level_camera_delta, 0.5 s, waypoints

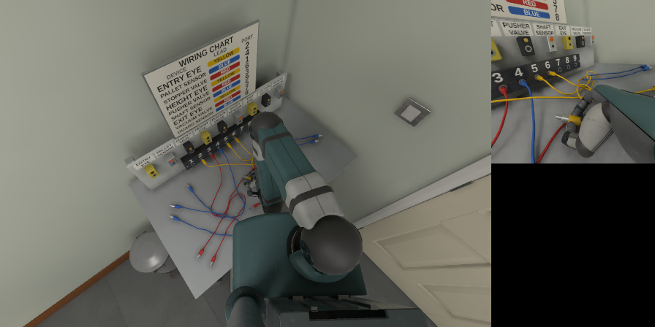R 6 937 423, -67 65 35, 42 -5 91, 3, tips 17 33 107, 18 58 108, 7 44 66. Camera 941, 0 88 47, 100 0 0

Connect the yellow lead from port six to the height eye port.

R487451506476508508497t501505497i501495498m500501497
